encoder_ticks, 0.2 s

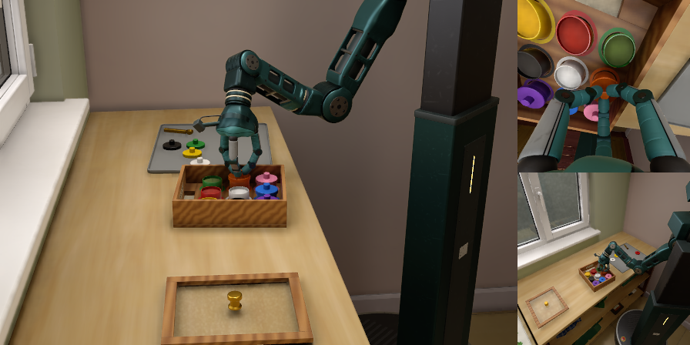R joints -66 24 100 31 -96 140, 208 434 68, -2 -1 -100, 47 -88 0, 8, tips 0 -11 151, 11 7 151, -12 7 151. Torso joints 704. Base. Camera -879 1620 710, 61 -70 -37, -76 -65 0
1295,2323,3181,2404,954,3635,8,0,-11,151,11,7,151,-12,7,151,704,0,0,2048

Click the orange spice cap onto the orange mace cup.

1295,2318,3171,2403,966,3628,0,0,-6,149,4,3,148,-5,3,148,705,0,0,2048
